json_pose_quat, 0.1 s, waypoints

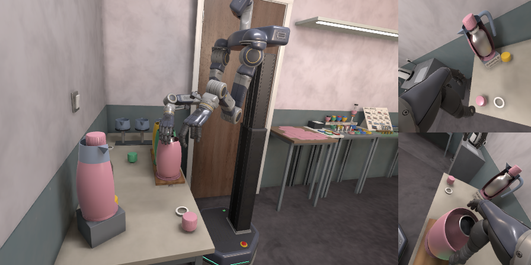R 438 78 239, -6 5 -100, 31 95 2, 96, tips 16 -24 116, 21 118 117, 3 118 118, -13 119 115, -28 113 96. L 409 424 352, 0 0 -100, -84 -54 0, 64, tips 15 -7 124, 24 -86 125, 7 -86 125, -10 -40 66, -21 -39 60. Base. Camera 613 1206 635, -28 -92 -29, -96 27 8
{"right": {"position": [0.438, 0.078, 0.239], "rotation": [0.034, -0.158, -0.987, -0.018], "gripper": 0.096, "thumb": [0.016, -0.024, 0.116], "index": [0.021, 0.118, 0.117], "middle": [0.003, 0.118, 0.118], "ring": [-0.013, 0.119, 0.115], "little": [-0.028, 0.113, 0.096]}, "left": {"position": [0.409, 0.424, 0.352], "rotation": [0.001, 0.877, -0.481, 0.001], "gripper": 0.064, "thumb": [0.015, -0.007, 0.124], "index": [0.024, -0.086, 0.125], "middle": [0.007, -0.086, 0.125], "ring": [-0.010, -0.040, 0.066], "little": [-0.021, -0.039, 0.060]}, "base": [0.000, 0.000, 0.000]}

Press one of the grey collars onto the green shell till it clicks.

{"right": {"position": [0.436, 0.076, 0.240], "rotation": [0.037, 0.086, -0.996, -0.011], "thumb": [0.015, -0.026, 0.115], "index": [0.021, 0.117, 0.117], "middle": [0.004, 0.118, 0.119], "ring": [-0.013, 0.118, 0.115], "little": [-0.028, 0.114, 0.095]}, "left": {"rotation": [0.000, 0.874, -0.485, -0.002], "thumb": [0.014, -0.007, 0.124], "middle": [0.007, -0.085, 0.125], "little": [-0.021, -0.039, 0.059]}}
